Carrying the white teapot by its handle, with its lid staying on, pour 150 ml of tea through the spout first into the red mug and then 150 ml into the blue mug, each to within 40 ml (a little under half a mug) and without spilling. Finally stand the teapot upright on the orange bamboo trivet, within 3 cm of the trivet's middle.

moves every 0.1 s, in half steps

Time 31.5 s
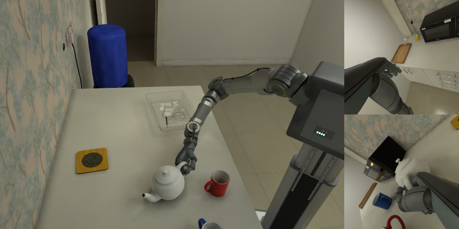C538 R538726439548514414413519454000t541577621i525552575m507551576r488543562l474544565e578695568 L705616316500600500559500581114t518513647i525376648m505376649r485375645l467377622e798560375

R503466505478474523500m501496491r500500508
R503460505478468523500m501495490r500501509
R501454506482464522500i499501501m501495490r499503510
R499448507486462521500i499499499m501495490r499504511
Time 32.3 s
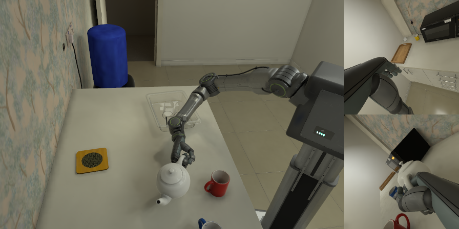C538 R538715442574514434433504426000t541578621i524552578m506548577r489541563l474545565e564687563 L705616315500600500559500581114t518513647i525376648m505376649r485375645l467377622e798560375

Ri499498497m501495488r499508514
Ri499498498r498508515
Rr498508515
Ri499498497m502495487r498508515
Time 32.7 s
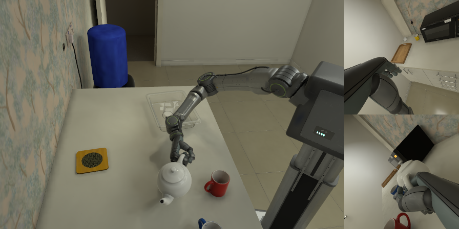C538 R537714442577515438436504423000t541577621i524551578m506548578r489543564l474545565e562686562 L705616315500600500559500581114t518513647i525376648m505376649r485375645l467377622e798560375

Ri500498497
hold
Ri500498496m503495486
hold
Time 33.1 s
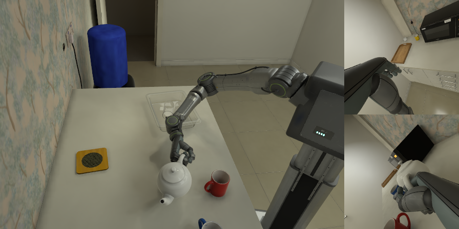C538 R537714442577515438436504423000t541577621i525550577m506548578r489543564l474545565e562686562 L705616315500600500559500581114t518513647i525376648m505376649r485375645l467377622e798560375

Ri499498496
Ri499498496
hold
Rm504496486
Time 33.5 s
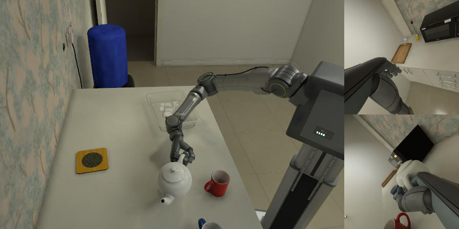C538 R537714442577515438436504423000t541577621i524550576m506548578r489543564l474545565e562686562 L705616315500600500559500581114t518513647i525376648m505376649r485375645l467377622e798560375

hold
hold
hold
hold
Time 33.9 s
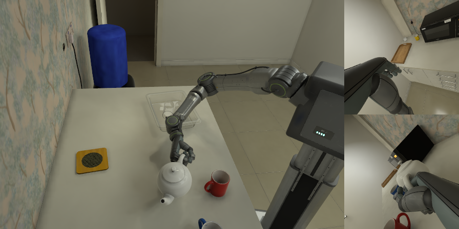C538 R537714442577515438436504423000t541577621i524550576m506549577r489543564l474545565e562686562 L705616315500600500559500581114t518513647i525376648m505376649r485375645l467377622e798560375

hold
Rr499507515
Rm503495486
hold
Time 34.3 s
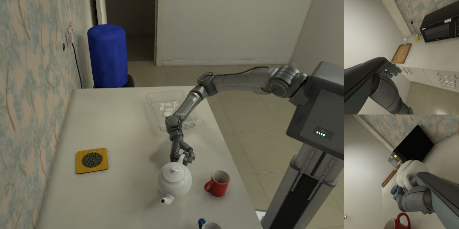C538 R537714442577515438436504423000t541577621i524550576m506549577r489542564l474545565e562686562 L705616315500600500559500581114t518513647i525376648m505376649r485375645l467377622e798560375

Rr498507515
hold
hold
hold
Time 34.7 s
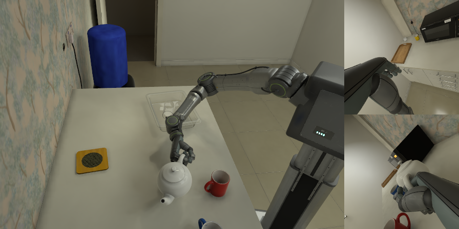C538 R537714442577515438436504423000t541577621i524550576m506549577r489542564l474545565e562686562 L705616315500600500559500581114t518513647i525376648m505376649r485375645l467377622e798560375

Rm503494486
Rr498508515
hold
hold
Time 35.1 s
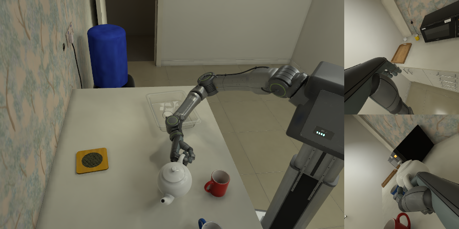C538 R537714442577515438436504423000t541577621i524550576m506548578r489542564l474545565e562686562 L705616315500600500559500581114t518513647i525376648m505376649r485375645l467377622e798560375

hold
R505494511493494508500i500499496
R506496526493488508500
R508496550491480509500m503495486
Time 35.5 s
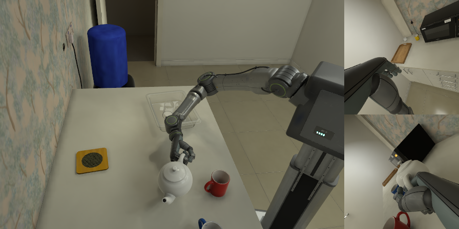C538 R538714444579515440439504421000t541577621i525550575m506548578r489542564l474545565e561685562 L705616315500600500559500581114t518513647i525376648m505376649r485375645l467377622e798560375

R509498571489470510500
R511496591489464510500i499498497
R510494603488460508500
R511492609488458508500r497508515
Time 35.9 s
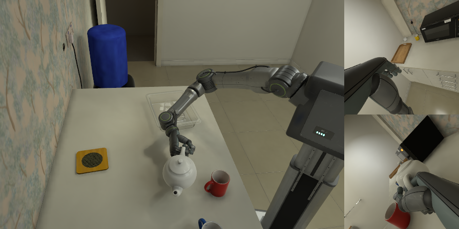C538 R539714459588515454454502411000t541577621i525550575m506548578r489542564l474545565e560681563 L705616315500600500559500581114t518513647i525376648m505376649r485375645l467377622e798560375

R512488611488458508500
R512484611490458507500m503496486
R514482612490460507500
R519480612492460506500i500499498
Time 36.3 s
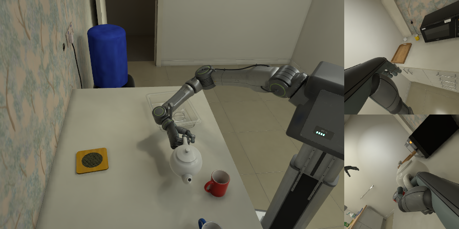C538 R541713476595516473473501404000t541577621i524550575m506549577r488542564l474545565e557676564 L705616315500600500559500581114t518513647i525376648m505376649r485375645l467377622e798560375

R523480612494460505500r499508515
R528482604494460505500
R535484595496458505500
R542490578496458505500
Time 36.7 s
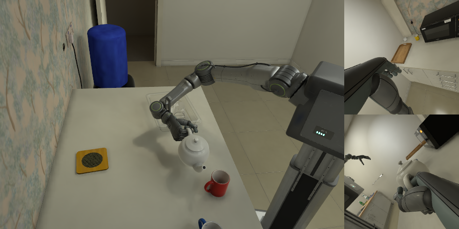C538 R545712493598517493492502400000t541577621i525550575m506549577r488543564l474545565e556671565 L705616316500600500559500581114t518513647i525376648m505376649r485375645l467377622e798560375

R543496559495460503500i499499498m504495486
R539500541495468503500
R531500525492476502500
R519498515492484502500m503494486
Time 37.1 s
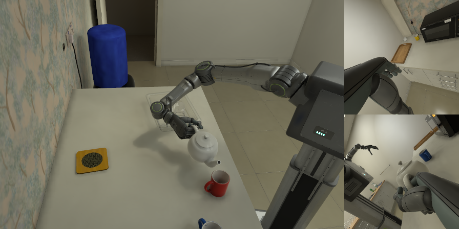C538 R550712500598517509509504400000t541577621i525550576m507549577r488543564l474545565e556671565 L705616315500600500559500581114t518513647i525376648m505376649r485375645l467377622e798560375

hold
hold
R504494500
hold
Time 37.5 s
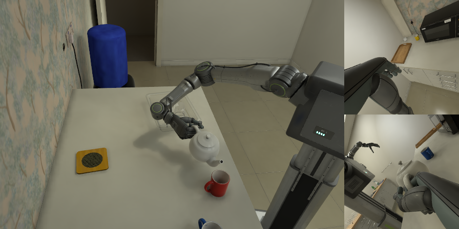C538 R551713501598517512511505401000t541577621i524550576m506548578r488543564l474545565e556672565 L705616315500600500559500581114t518513647i525376648m505376649r485375645l467377622e798560375

hold
hold
hold
hold
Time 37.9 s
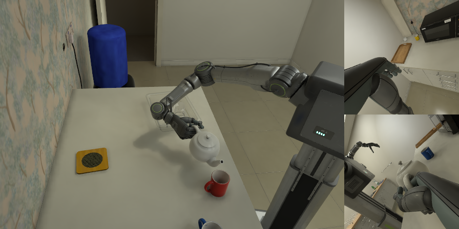C538 R551713501598517512512505401000t541577621i524550576m506548578r488543564l474545565e556672565 L705616315500600500559500581114t518513647i525376648m505376649r485375645l467377622e798560375

hold
hold
hold
hold
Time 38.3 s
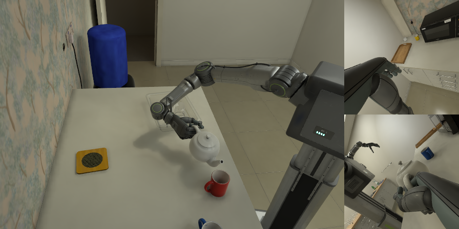C538 R551713501598517512511505401000t541577621i524550576m506549578r488543564l474545565e556672565 L705616315500600500559500581114t518513647i525376648m505376649r485375645l467377622e798560375

Rm504495486
hold
hold
hold
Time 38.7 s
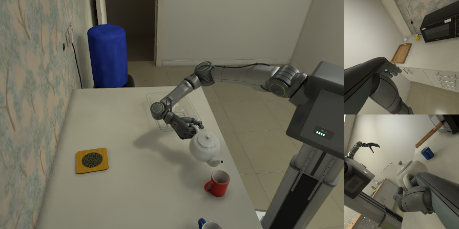C538 R551713501598517512511505401000t541577621i524550576m507549578r489543564l474545565e556672565 L705616315500600500559500581114t518513647i525376648m505376649r485375645l467377622e798560375

hold
hold
hold
hold
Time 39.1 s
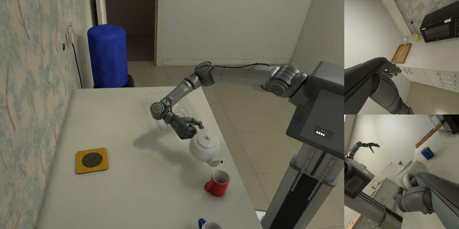C538 R551713501598517512511505401000t541577621i524550576m507549578r489543564l474545565e556672565 L705616315500600500559500581114t518513647i525376648m505376649r485375645l467377622e798560375

Rm503495486
hold
hold
hold
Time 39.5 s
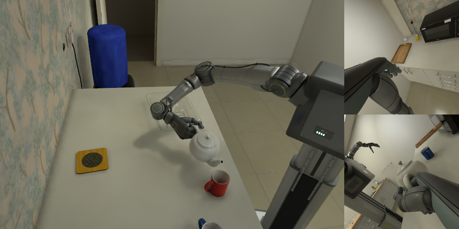C538 R551713501598517512511505401000t541577621i524550576m506549578r488543564l474545565e556672565 L705616315500600500559500581114t518513647i525376648m505376649r485375645l467377622e798560375

hold
Rr498507515
hold
Rm503496485
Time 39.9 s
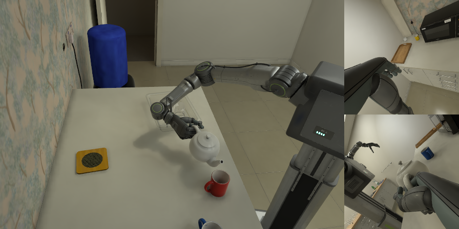C538 R551713501598517512511505401000t541577621i524550576m506549578r488542564l474545565e556672565 L705616315500600500559500581114t518513647i525376648m505376649r485375645l467377622e798560375

hold
hold
hold
Rm503495486
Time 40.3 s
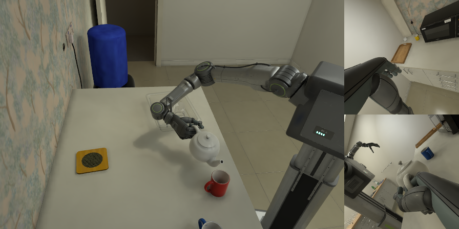C538 R551713501598517512511505401000t541577621i524550576m506549577r488542564l474545565e556672565 L705616315500600500559500581114t518513647i525376648m505376649r485375645l467377622e798560375

Rm503494486r499508515
R498486496494500505500
R492476493500500509500
R486464487507498514500
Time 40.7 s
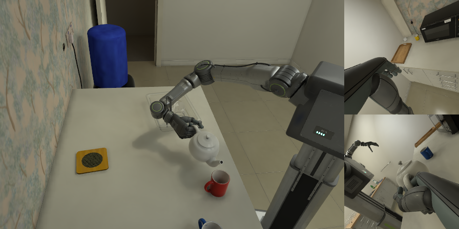C538 R550711500597519513511508401000t541577621i524550576m506549577r489543564l474545565e555670565 L705616316500600500559500581114t518513647i525376648m505376649r485375645l467377622e798560375

R485456483515494517500
R486448480521490519500m504495486
R487442480523490520500
R491436478523490520500r497507515
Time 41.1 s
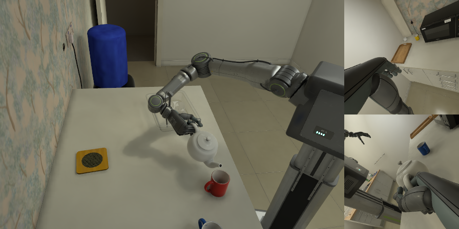C538 R547705498594526521515524404000t541577621i524550576m507549578r489543564l474545565e550659564 L705616315500600500559500581114t518513647i525376648m505376649r485375645l467377622e798560375

R494430476522492520500
R499434476517492516500
R503444479512494514500r498508515
R503462485505496509500
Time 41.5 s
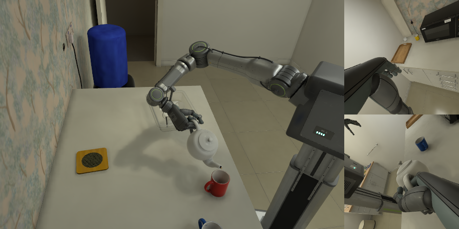C538 R546696495591530529516539409000t541577621i524550576m507549578r488542564l474545565e544643561 L705616315500600500559500581114t518513647i525376648m505376649r485375645l467377622e798560375

R503476492
Rm503494486
hold
hold
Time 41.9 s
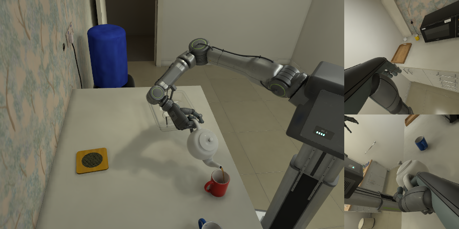C538 R546695494590531530516541410000t541577621i524550576m506549578r488542564l474545565e543639560 L705616316500600500559500581114t518513647i525376648m505376649r485375645l467377622e798560375

hold
hold
hold
hold
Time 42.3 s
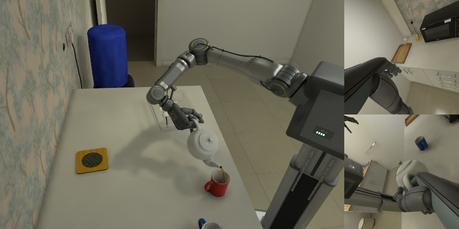C538 R546695494590531530516541410000t541577621i524550576m506549578r488542564l474545565e543639560 L705616315500600500559500581114t518513647i525376648m505376649r485375645l467377622e798560375

hold
Rm504495486
hold
hold
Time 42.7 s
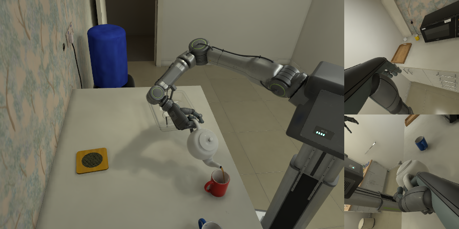C538 R546695494590531530516541410000t541577621i524550576m506549578r488542564l474545565e543639560 L705616316500600500559500581114t518513647i525376648m505376649r485375645l467377622e798560375

hold
hold
hold
hold
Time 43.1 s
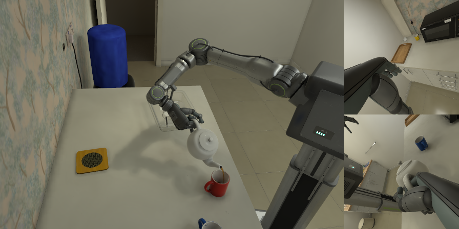C538 R546695494590531530516541410000t541577621i524550576m506549578r488542564l474545565e543639560 L705616315500600500559500581114t518513647i525376648m505376649r485375645l467377622e798560375

hold
Ri500499498
hold
hold
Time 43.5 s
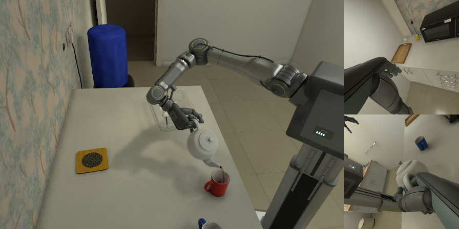C538 R546695494590531530516541410000t541577621i525550576m506549578r488542564l474545565e543639560 L705616315500600500559500581114t518513647i525376648m505376649r485375645l467377622e798560375

hold
hold
hold
hold
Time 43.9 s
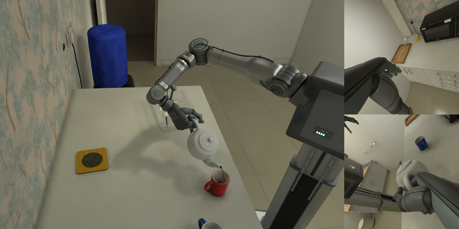C538 R546695494590531530516541410000t541577621i525550576m506549578r488542564l474545565e543639560 L705616315500600500559500581114t518513647i525376648m505376649r485375645l467377622e798560375

hold
Rr499508514
Rm505495486
hold
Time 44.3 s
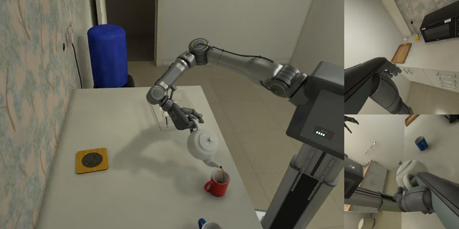C538 R546695494590531530516541410000t541577621i525550576m507549578r489543564l474545565e543639560 L705616315500600500559500581114t518513647i525376648m505376649r485375645l467377622e798560375

hold
Rm504495486
Rr497507515
Ri499499498
